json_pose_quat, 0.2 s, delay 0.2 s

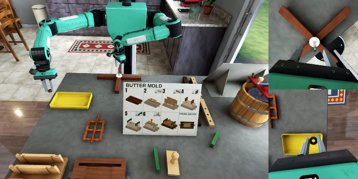R 765 -431 169, 25 4 -97, 14 -99 0, 25. L 430 -46 114, 0 -1 -100, -82 -57 1, 66. Base. Camera 1465 60 787, -76 1 -65, -1 100 2
{"right": {"position": [0.765, -0.431, 0.169], "rotation": [0.009, -0.989, -0.072, -0.127], "gripper": 0.025}, "left": {"position": [0.430, -0.046, 0.114], "rotation": [0.005, 0.885, -0.466, 0.002], "gripper": 0.066}, "base": [0.000, 0.000, 0.000]}

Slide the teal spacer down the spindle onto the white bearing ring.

{"right": {"position": [0.765, -0.430, 0.168], "rotation": [0.008, -0.989, -0.072, -0.127], "gripper": 0.000}, "left": {"position": [0.459, 0.041, 0.140]}}
